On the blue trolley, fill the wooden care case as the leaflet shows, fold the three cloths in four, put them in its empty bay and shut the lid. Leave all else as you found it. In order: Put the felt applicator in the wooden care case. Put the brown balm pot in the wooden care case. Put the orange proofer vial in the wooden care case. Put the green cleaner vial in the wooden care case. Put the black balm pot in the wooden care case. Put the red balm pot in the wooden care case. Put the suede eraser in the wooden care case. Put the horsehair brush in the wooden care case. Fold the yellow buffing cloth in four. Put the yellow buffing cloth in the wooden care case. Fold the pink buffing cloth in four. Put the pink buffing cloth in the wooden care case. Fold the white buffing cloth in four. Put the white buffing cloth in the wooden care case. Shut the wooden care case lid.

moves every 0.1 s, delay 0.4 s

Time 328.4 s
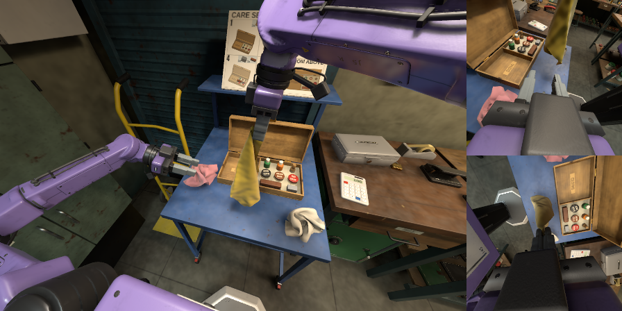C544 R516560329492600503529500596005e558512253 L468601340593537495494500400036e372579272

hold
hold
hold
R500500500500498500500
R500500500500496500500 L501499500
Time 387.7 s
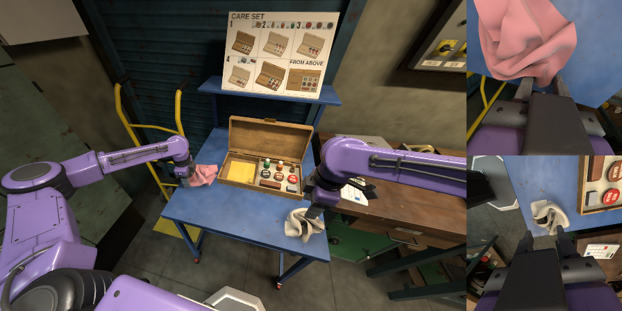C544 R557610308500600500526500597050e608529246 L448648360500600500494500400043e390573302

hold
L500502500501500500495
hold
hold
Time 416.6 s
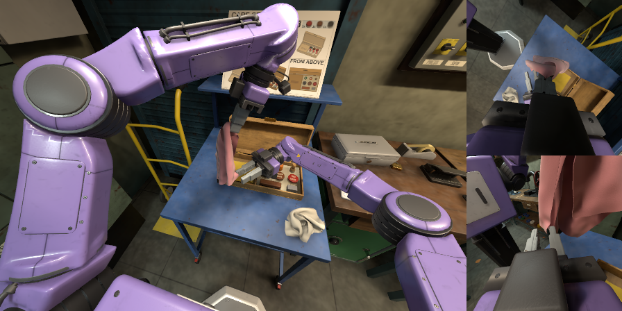C544 R506600330415510449449500586026e589578283 L500561339463593493482500598002e448523301

R506496506496516506500
R506496506497516506503e525508483
R506496506497516506500
R506497506496516506500
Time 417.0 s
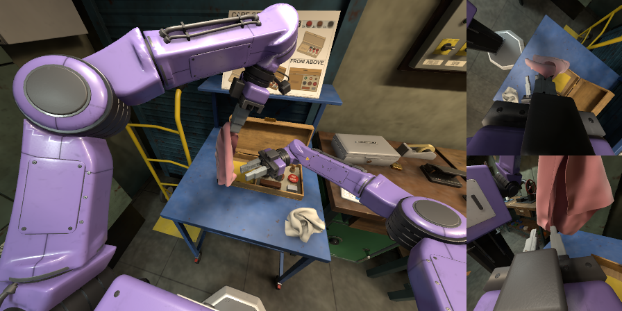C544 R508598332408503462462501592026e598578279 L500561339463593493482500598002e448523301

R506496506496516506500
R504497506496516506500
R501497505497516506500
R498496505497515506503
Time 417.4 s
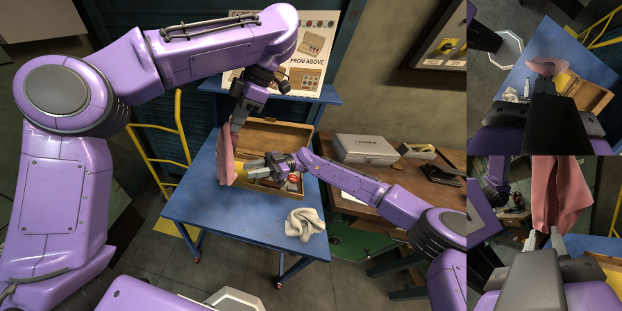C544 R510597334402495480480502598029e606580273 L500560339463593493482500598002e449523300

R496496505497515506500
R494496505496516506500
R494496505496516506500
R494496504496516506500
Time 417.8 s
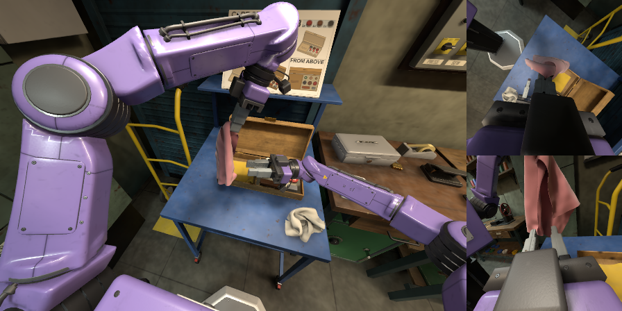C544 R511596336401488499498506600029e611583268 L500560339463593493482500598002e448523300

R494496504496516506500
R494496504497516506500
R494496505497516506500
R495496504497515506500
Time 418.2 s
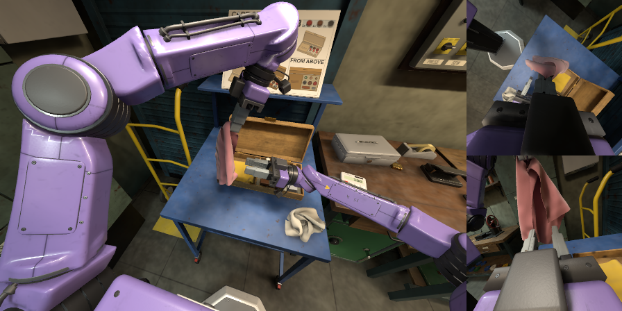C544 R509594338403482517516510598032e614587264 L500560339463593493482500598002e449523300

R496497504497513505500
R497498503497510504500
hold
R499500500499503502500
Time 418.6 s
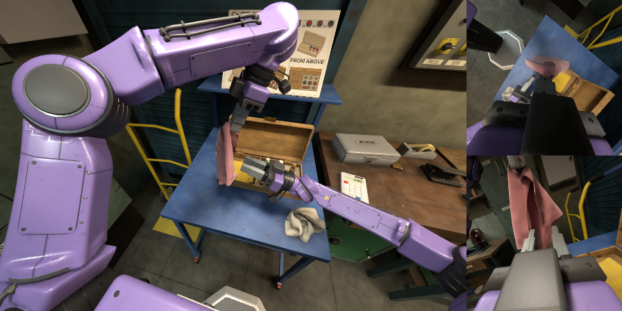C544 R507593339410476536533516593032e615596260 L500560339463593493482500598002e448523300

R500500500
hold
hold
hold
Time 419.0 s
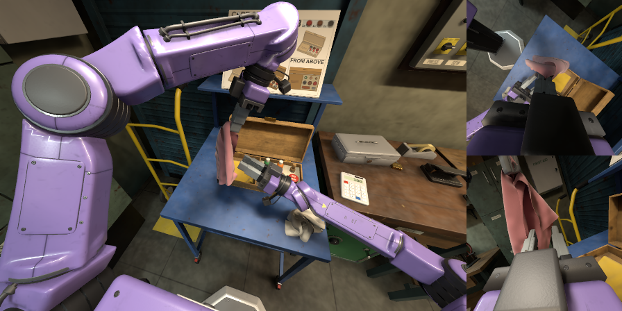C544 R506592340415474546542520589032e614602258 L500560339463593493482500598002e448523300

R496499501
R492497502
R487496504
R484495506
R483494507
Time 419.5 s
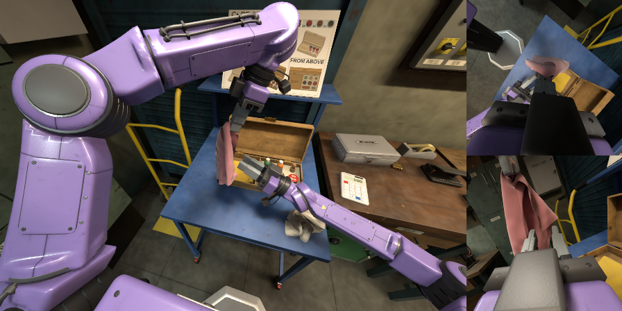C544 R506592340416473546542521588032e614603258 L500560339463593493482500598002e448523300

R484494508
R486495508
R489496506500500499490
R493498504
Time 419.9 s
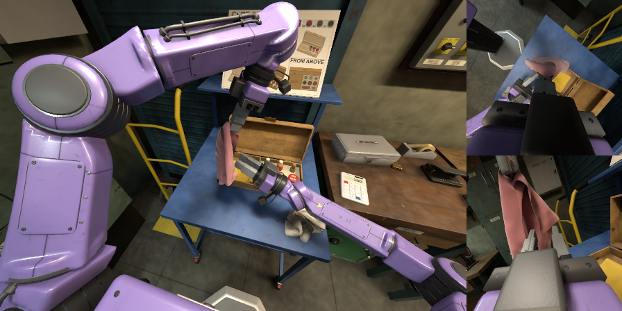C544 R502591342416473546542521588032e610604261 L500560339463593493482500598002e448523300

R496499503500501500486
R498499502
hold
R500500501500500500500
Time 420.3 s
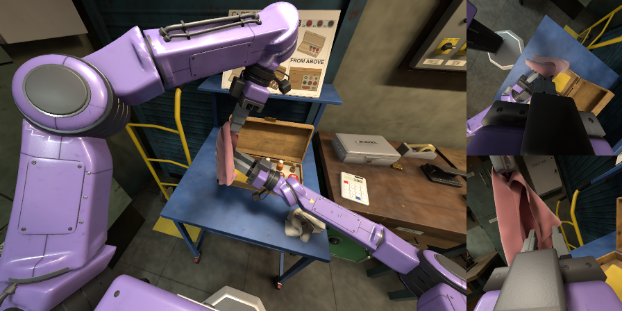C544 R498590344415473546542520588021e607604264 L500560339463593493482500598002e449523300

hold
R501500500500500500494
R501500500
R501500500500500500504
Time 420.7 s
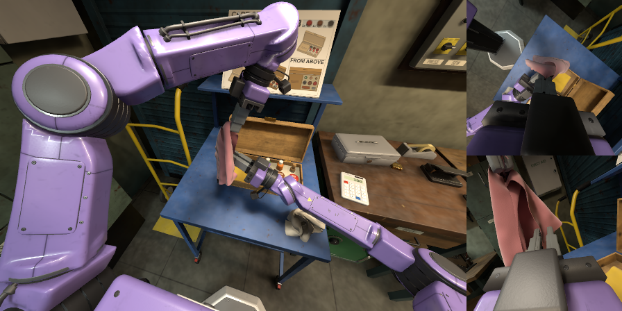C544 R497589345416473547543520588013e607605264 L500560339463593493482500598002e449523300

hold
R500500500500500500495
hold
R500500501
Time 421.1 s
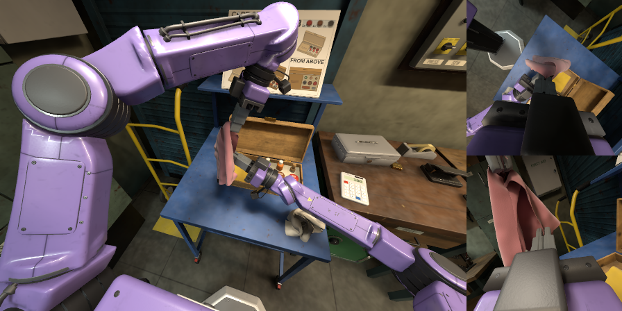C544 R497589345416473547543520588004e607605264 L500560339463593493482500598002e448523300

hold
hold
hold
hold
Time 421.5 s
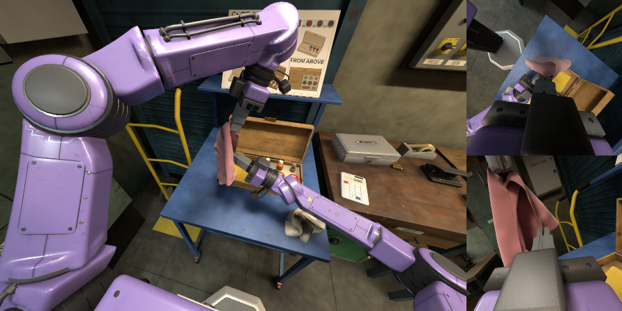C544 R497589345416473547543520588002e607605264 L500560339463593493482500598002e449523300

hold
R500500499500500500516
hold
R499500499500500500516
R499499500
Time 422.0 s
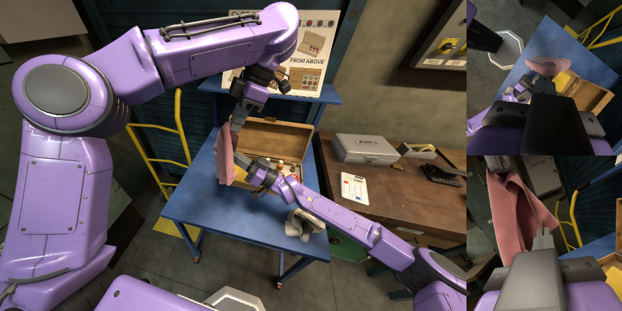C544 R497589345416473547543520588002e607605265 L500560339463593493482500598002e449523300

R498499500500500500503
R498499501
R497499501
R496499502
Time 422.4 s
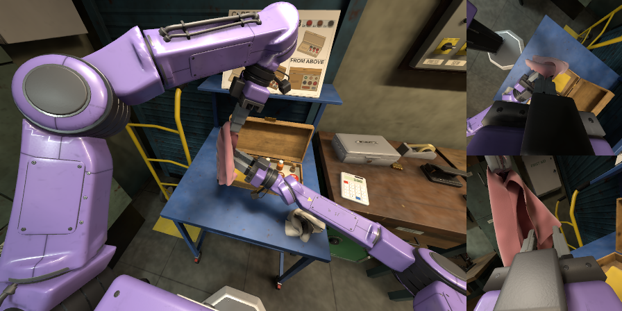C544 R497589345416473547543520588034e607605265 L500560339463593493482500598002e448523300

R496499502
R496499502
R498499501
hold
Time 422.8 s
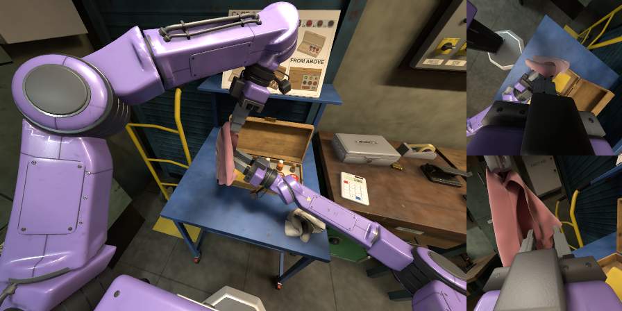C544 R496589346416473547543520588037e606605265 L500560339463593493482500598002e448523300

hold
hold
hold
hold
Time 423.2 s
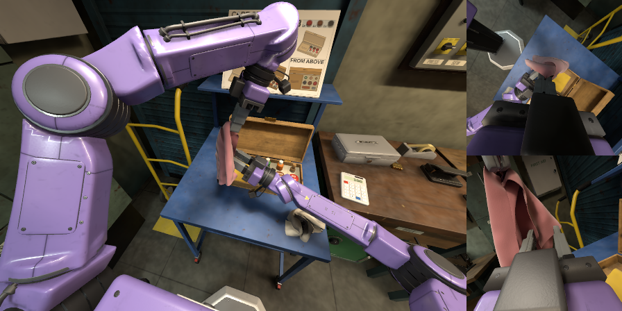C544 R495589346416473547543520588037e605605266 L500560339463593493482500598002e449523300

hold
hold
hold
hold
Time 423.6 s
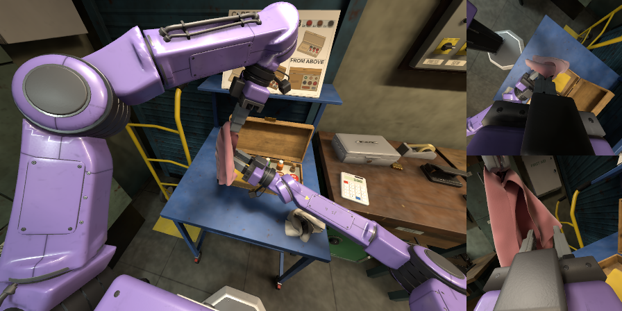C544 R495589346416473547543520588037e605605266 L500560339463593493482500598002e449523300

hold
hold
hold
R500500500500500500492
hold
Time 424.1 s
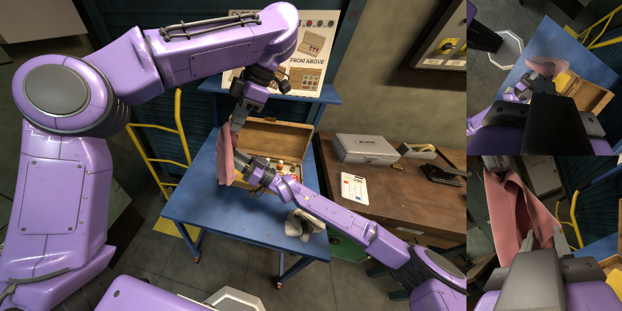C544 R495589346416473547543520588037e605605266 L500560339463593493482500598002e449523300

hold
hold
R500500500500500500492
hold
R500500500500500500492
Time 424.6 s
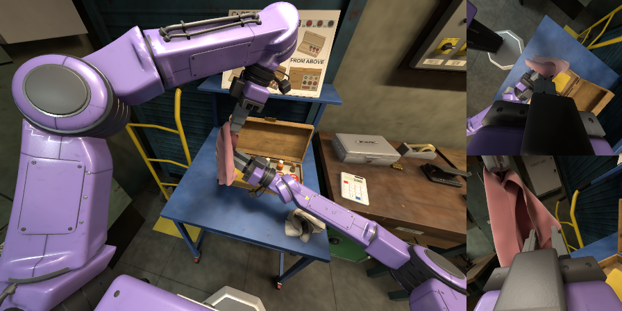C544 R495589346416473547543521588029e605605266 L500560339463593493482500598002e449523300

hold
hold
hold
R499499500500500500495
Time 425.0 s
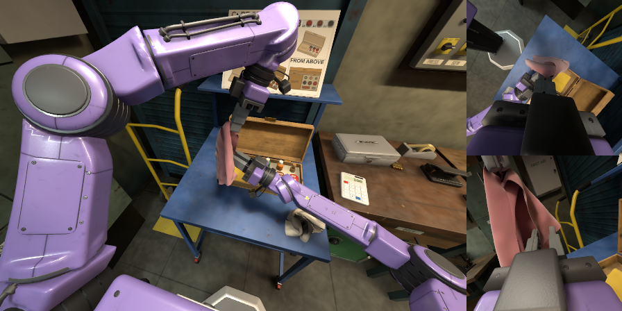C544 R495589346416473547543521588013e605605266 L500560339463593493482500598002e449523300

hold
R500500500
hold
R501500500500500500495
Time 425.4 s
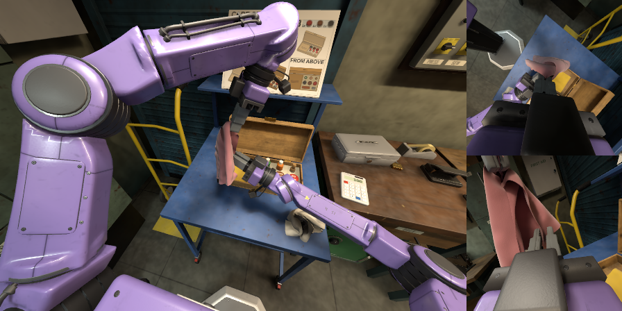C544 R495589346416473547543521588006e605605266 L500560339463593493482500598002e448523300

R500500500
hold
hold
hold
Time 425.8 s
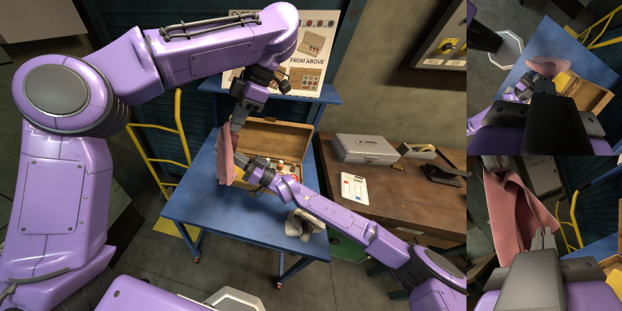C544 R495589346416473547543521588002e605605266 L500560339463593493482500598002e449523300

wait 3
R500499499500499498500 L499500499500499499500
R500498498500499496500 L497500499501498498500e494497499
R501497495500499493500 L494500497502495496500e487494497
R500496492500498490500 L491501496502491495500e482492494
R501494489500497487500 L488501495503488493500e475492493
R501493488500497484500 L486502494503486492500e471494493
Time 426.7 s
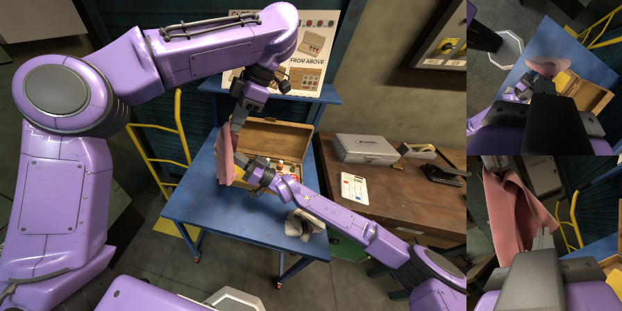C544 R495589346415474547542520588002e606604266 L499560339464593493482500598002e448523300

R502493488499497483500 L484501494504485491500
R502493487499497482500 L484501494504484491500
R503493487499497482500 L484501494504484491500
R503493487500497482500 L485501494504485491500
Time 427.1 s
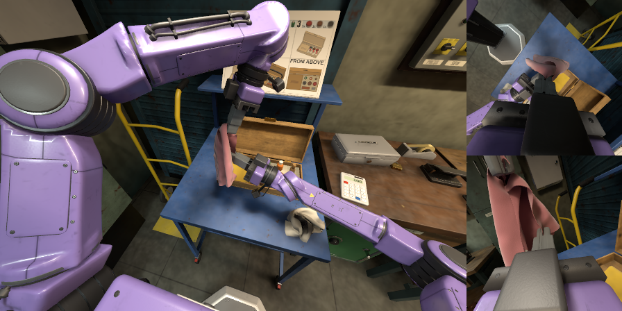C544 R495588344412484545542515589002e610593267 L496561338470595493472499596002e440521298

R504493487499496482500 L484501494503485491500e464507497
R504493488499496482500 L484500494502485491513e466508497
R504494490498496483500 L484499495500484493500
R504495491497496484500 L484499496497485495517
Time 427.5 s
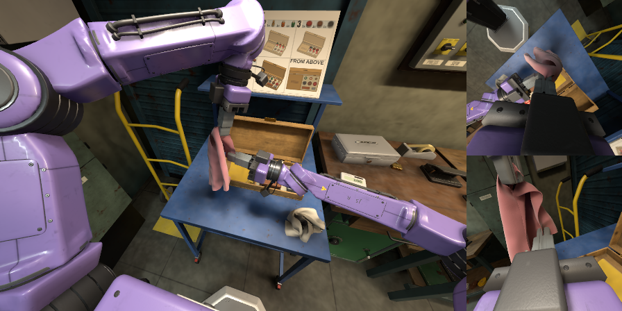C544 R496585339409503542542508591002e613571266 L491562336482598493454498589002e429521297

R505495493496496485500 L484499497494485496500
R506495494495496486500 L485499498492486497503
R507495495495497486500 L484500500491485498500
R506495496496498487500 L483502500490485498500
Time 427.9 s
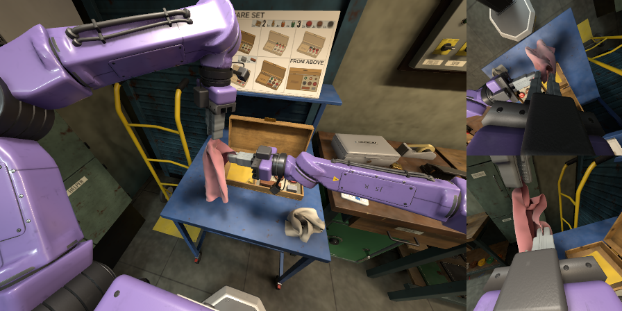C544 R498583335410521537538501592002e609548263 L486562334493599493439501579029e419523295

R506494496496498488500 L482503501490484498500
R506493497496498488500e471466484 L481504501490484497504
R507493497496498488500e471469484 L481504502490484497500
R507493497497499488500e472473484 L481504502490484497500
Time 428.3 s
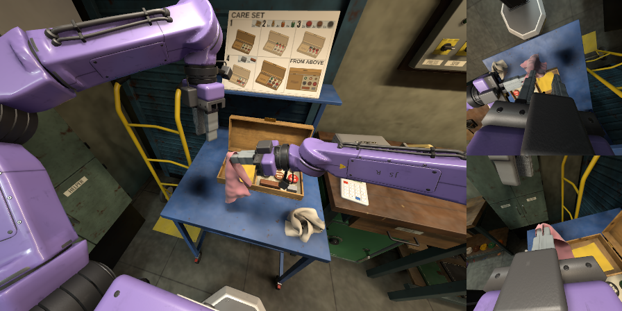C544 R500582333413537532535500594002e600531258 L480562333498598483427510567035e415523294

R507493497497499489500e474477486 L482504502490484498500
R507493496496499489500e475480487 L482504502490484498504
R507493496496498489500 L482503502490484498500
R507493497496498489500 L482503502490484497500
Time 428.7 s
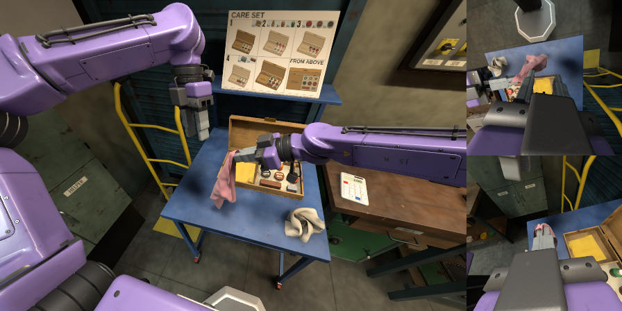C544 R502579332418550528533500595002e591520252 L474563334506596472416520551039e410525293

R507493497496498489500 L482504503490484497500
R507493497497499489500 L482504503490484497503
R507493497497499489500 L484505503490484497500
R508493497497499489500 L486506502490484498500
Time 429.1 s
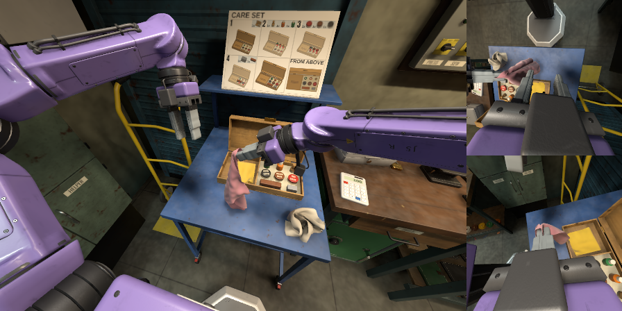C544 R504577331425561525531500595002e583514248 L468564335515592463409527531043e406527292

R507492497497499489500 L490510501490484498500
R506492498497499489500 L494512501489484498500
R506493499497499489500 L497515501489484497500
R506493499497499490500 L498515501489483497500
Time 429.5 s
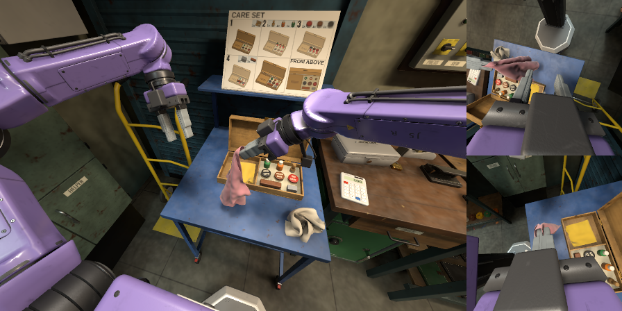C544 R507575330433571521530500595002e577511246 L462566335526586456406533510046e401530291

R506493499497499490500 L499516501490483497500
R505492500497499491500 L499516501490483497500
R505492499497499490500 L499516501490483497500
R505492499497499490500 L499516502489483497500
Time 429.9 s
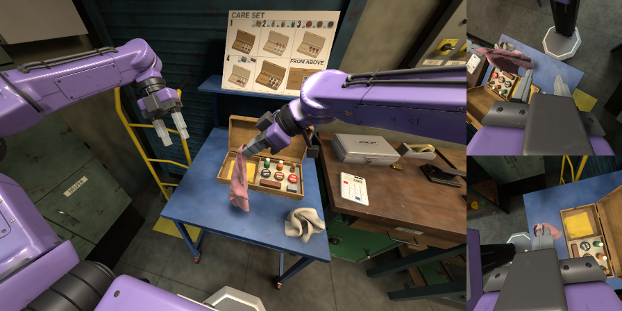C544 R509572330443580517529500596002e571509244 L460570336537579451407536488046e397534290

R505492499498499490500 L499516502489483497500
R505492499498499491500 L499515502489483497500
R506492499498499491500 L499515502490483497500
R506492499497499490500 L499515502490483497500
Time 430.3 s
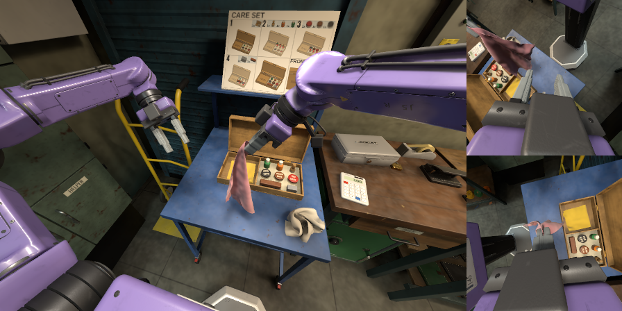C544 R511570329452587514528500596002e566508244 L460575336549572451413536465046e392539289

R505493500497499490500 L500516502490483497500
R505493500497500491500 L501516502489483498500e484524493
R504495500498500492500 L503516502490484498500e483529494
R504495500498500493500 L505516502490484497500e483533494
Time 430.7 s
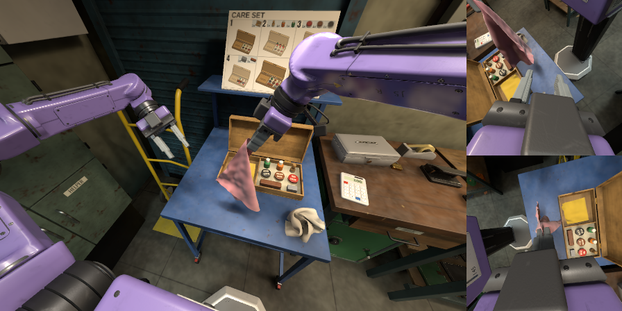C544 R513567329461592511527500596002e562508244 L459581337561564453424533444046e387544287

R503495500499499494500e496502505 L507515501490484497500e484534493
R503496500499500494500e499503506 L508515501490484497500e486534492
R503496500499500494500 L509515501490484497500e487534491
R503496500498500494500 L510515502490484497500e488534490
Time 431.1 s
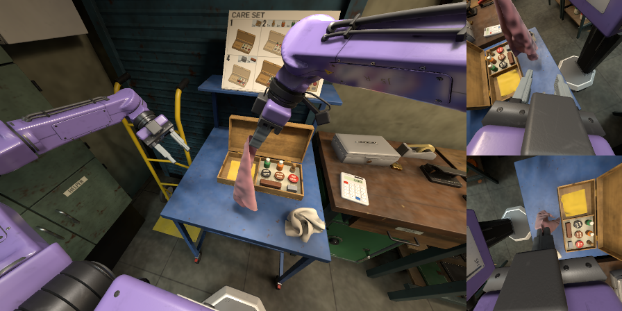C544 R514565329471595508526500596002e558509246 L460586338572556459437527427046e382553285

R502496500498500495500 L509516502490483497500
R502496500498500495500e498503506 L508516502490483497500
R502496500499500495500e500504506 L508515501490483497500
R503496500499500494500e501504507 L508515501490484498500
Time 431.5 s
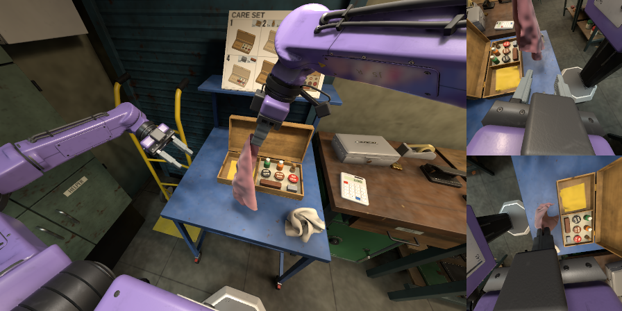C544 R515563329478597506526500597002e557509247 L463591338581549467453520414046e377564282

R503497500499500495500 L508514502491485498500
R502497500499500495500 L507513502492487498500
R501498500 L505510501494490498500
R501498500 L503507500496493499500
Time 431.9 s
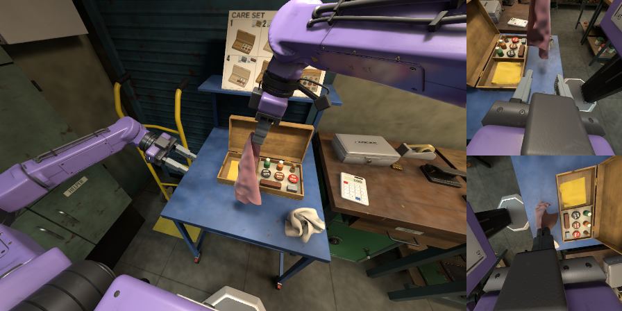C544 R516562329484599504526500596002e557510249 L465597339588543478472510405046e374575278

R501499500500500499500
L501501500
hold
R500500500
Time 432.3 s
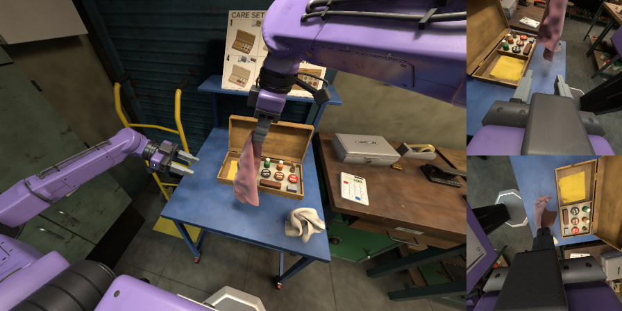C544 R516561329489599503526500596002e556511250 L468601339591539487486502401046e373581275

hold
hold
hold
hold
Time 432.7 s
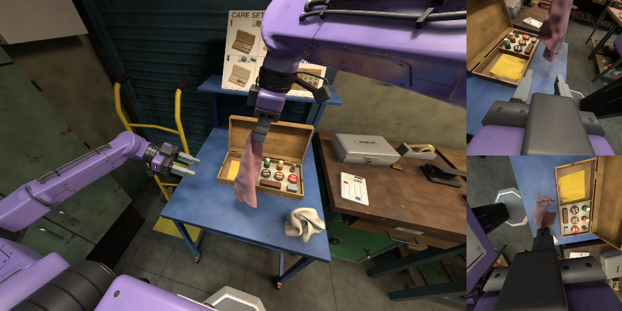C544 R517561329490599503526500596002e555511250 L468601339591539489488500401046e373582274

R500500500500499500500
R500500500500497500500 L501500500
R500500500500495500500
R500500501500493500500 L502500499499501500500
R500500501500491500500 L503500499
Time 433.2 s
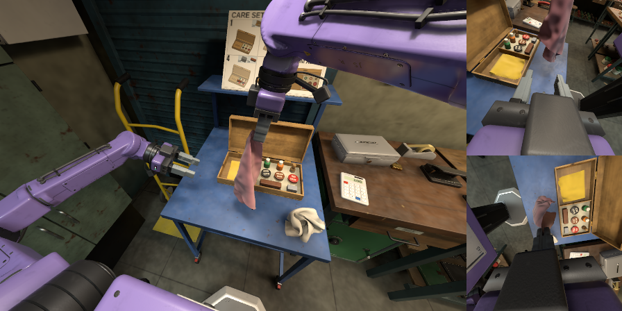C544 R516561329490599503526500596002e555511250 L468601339591539489488501401046e373582274

R499500501500488500500 L504500498500502500500
R499500502500485500500 L504501498
R499500502500483500500 L505501498500502499497
R499500502500481500500 L505500498
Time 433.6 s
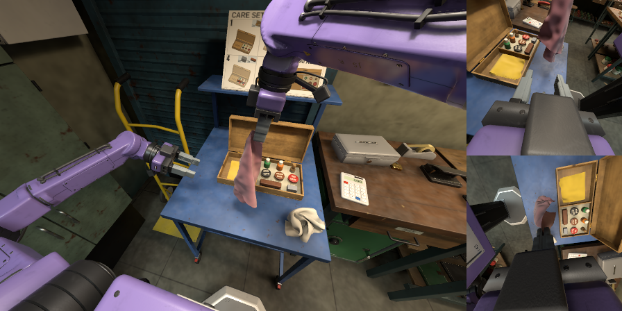C544 R516561329490599502520500598002e556512252 L468601339591539488487500401046e373581275

R499501502500481500500 L506500498500502500500
R499501502500480500500 L505500498500502500500
R498501502500480500500 L506501498500502500500
R499500502500480500500 L505501498500502500500
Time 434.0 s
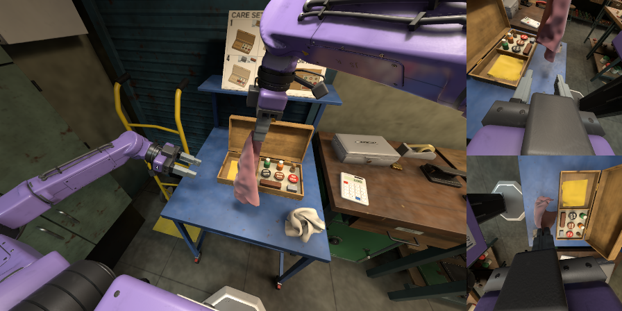C544 R516561330490599500503500600002e557513254 L470602339591539486485500401043e374579276

R499500502500480500500 L506501498500502500500
R499500502500480500500 L506500498500502500500
R499501502500480500500 L506500498500502500497
R499501502500480500500 L505500498500502500497
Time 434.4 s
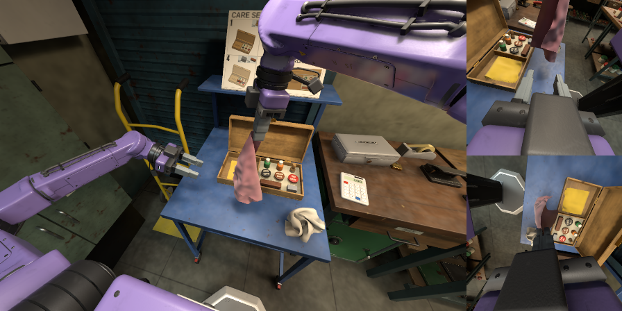C544 R515561331490599498480500598002e558515257 L471602338591539484483500401043e374576278

R499501502500480500500 L505500497500502499500
R498500502500480500500 L505500498500502499500
R499501502500480500500 L506501497500502500500
R499501502500480500500 L506501498500502500500
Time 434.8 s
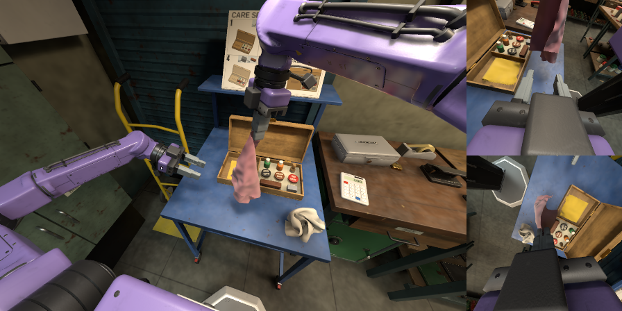C544 R515561331491599496458500591002e559517260 L473602337590539482481500402040e375573279

R499501502500480500500 L506501498500502500500
R499500502500480500500 L505500498500502500500
R499500503500480500500 L505500498500502500500
R499501503500480500500 L505500498500502500500
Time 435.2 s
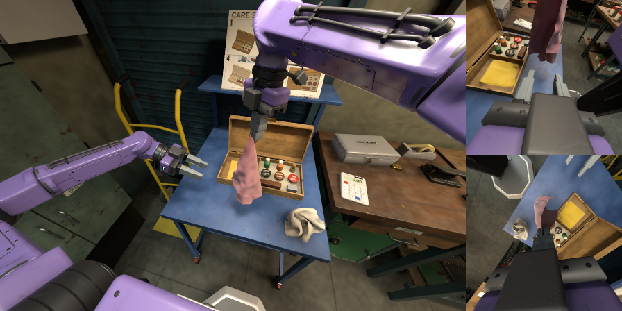C544 R515562332492599494438500578002e559519263 L475602337590538480478500402040e376570281

R499501502500480500500 L506500498500502500497
R499501502500480500500 L506500498500502499500
R499501502500480500500 L506501498500502500500
R499500502500481500500 L505501497500502500500
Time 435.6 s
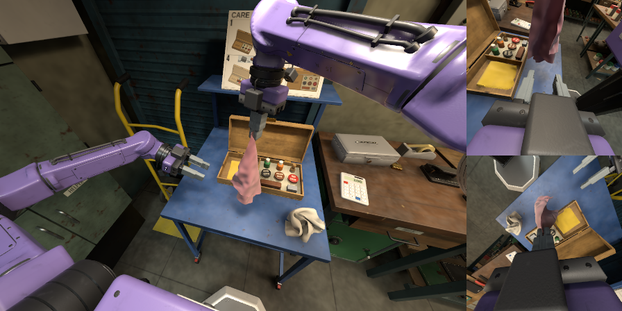C544 R514562333494599492421500562002e559522266 L477602336590538478476500403040e377568283

R499501502500481500500 L505501497500502500500
R499500502500483500500 L504500498500502500500
R500500502500484500500 L504500498500502499500
R500500502500487500500 L503499499
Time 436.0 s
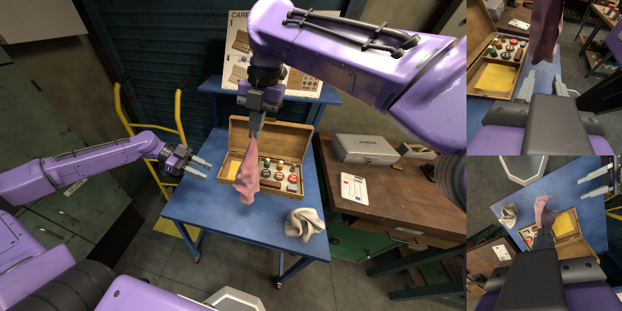C544 R514562334496599491409500542002e558524268 L479602335589538476474500403037e378565285

R500500501500490500500 L503500499500501500500
R499500501500493500500
R500500500500495500500 L502500499
hold
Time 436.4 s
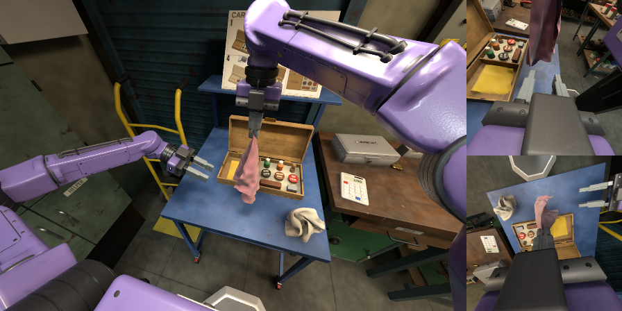C544 R514562335498599490403500523002e557526270 L480603335589537474472500404037e379564286

hold
hold
hold
R500500500
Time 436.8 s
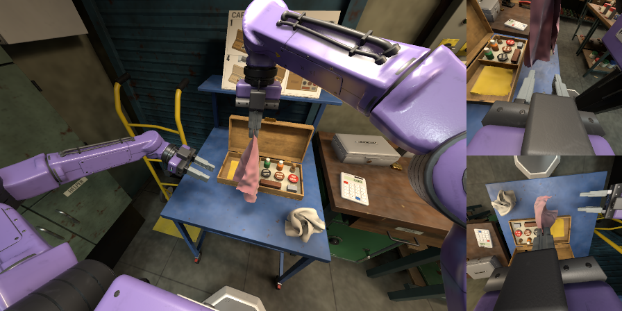C544 R513562335499599490401500514002e557526270 L481603334589538473471500404037e380563287

hold
L500500500
hold
hold
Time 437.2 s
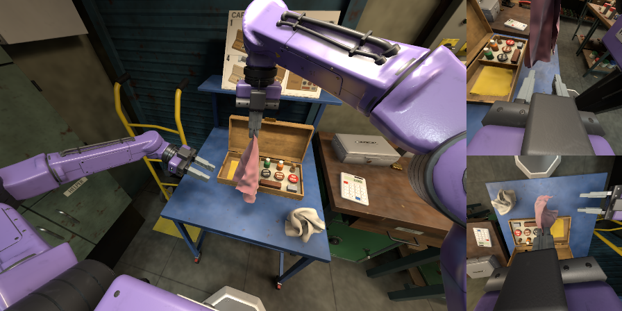C544 R513562335499599490401500514002e557526270 L481603334589538473471500404037e380563287

L504500497499500499497
L508500494498500499494
L515499490497499498500
L521499487497499497496
L524499485496499497500
L525499484496498497497
